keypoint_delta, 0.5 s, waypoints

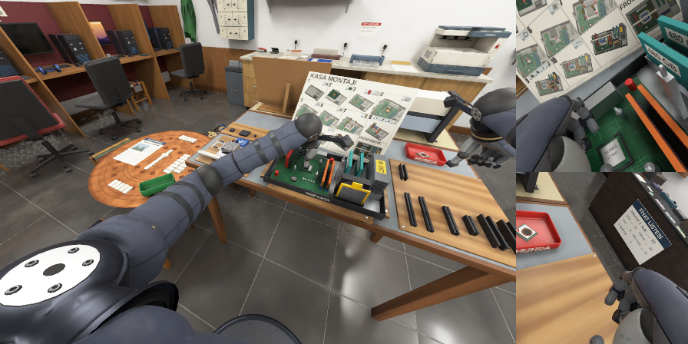R 613 342 394, -1 100 0, 99 0 14, 25, tips 17 19 106, 16 75 108, 6 44 74, -10 40 66, -21 39 60. L 192 416 500, 1 100 0, -45 0 -90, 26, tips 16 -19 107, 16 -75 108, 7 -43 74, -10 -41 66, -22 -39 59. Base. Camera 1263, 0 68 73, 100 0 0

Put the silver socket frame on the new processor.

R500500500496500499504500501t500500500i500501500m500500500r500500499l500500500 L445441526498501496502501504t500500500i500500500m500500499r500500500l500500500 B500500500
